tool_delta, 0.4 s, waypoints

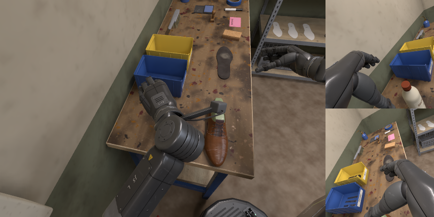R 310 416 484, -80 48 37, 47 11 88, 96, tips 15 -12 123, 21 106 124, 4 106 125, -13 107 122, -28 104 102. L -23 422 335, -3 86 51, 42 47 -77, 96, tips 15 12 123, 21 -106 124, 4 -106 125, -13 -107 122, -28 -104 102. Camera 721, -5 81 58, 100 6 0

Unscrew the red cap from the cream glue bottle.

R500500500500500500500 L504507533492483515500t500500500i500500500m500500500
